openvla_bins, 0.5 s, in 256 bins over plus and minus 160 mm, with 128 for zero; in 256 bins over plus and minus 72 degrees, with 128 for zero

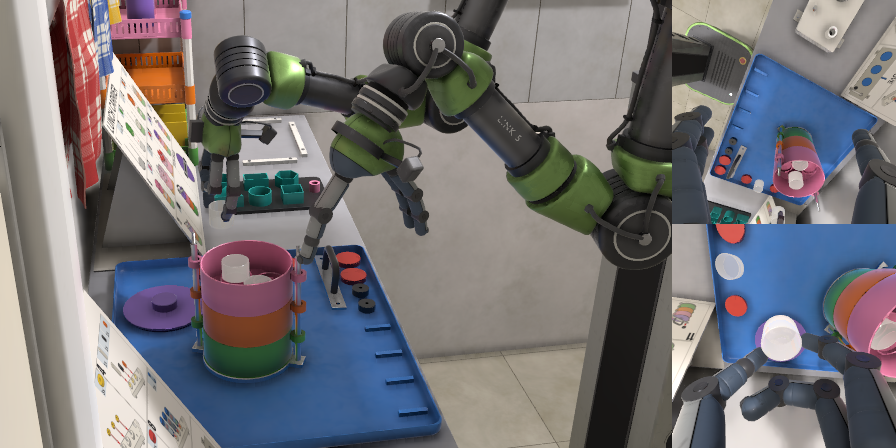R -185 -30 1344, -13 92 37, 42 39 -82, 9, tips 0 -25 145, 12 24 148, -12 -22 98. L 33 16 1049, -2 89 45, -84 23 -49, 126, tips 0 79 143, 12 -78 144, -12 -79 144. Base. Camera 761, 2 -89 -45

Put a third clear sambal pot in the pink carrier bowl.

128 113 121 128 128 128 0 128 128 128 128 128 128 128 128 128 129 114 120 128 128 128 255 128 128 128 128 128 128 128 128 128 128 128 128
